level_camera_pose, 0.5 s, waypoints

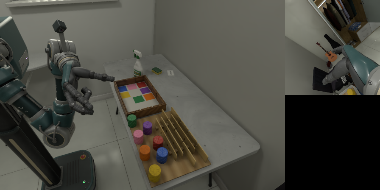R -113 253 324, 92 26 -28, -32 11 -94, 96, tips 15 -12 123, 23 106 124, 6 106 125, -10 40 66, -21 39 60. Base. Camera 815, 0 63 78, 100 0 0
R472563331592526472468511406096t500500500i500500500m500500500r500500500l500500500 B500500500

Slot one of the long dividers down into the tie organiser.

R473563332592526472468510406096i499500500m499500500 B602552585
